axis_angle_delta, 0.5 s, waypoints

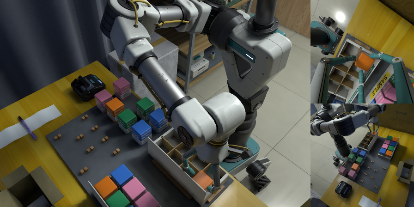R 402 204 95, 0 1 -100, 99 16 0, 53, tips 0 -29 198, 31 14 199, -32 14 199. Base. Camera 708 423 822, -35 -56 -75, -84 54 -1

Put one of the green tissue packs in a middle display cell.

position: -0.8 -19.0 2.4; rotation: -0.91 0.42 0.05 0.3; gripper: 6.2; thumb: 0.0 -0.8 0.1; index: 0.1 0.4 0.0; middle: -0.1 0.4 0.0
base: 0.0 0.0 0.0
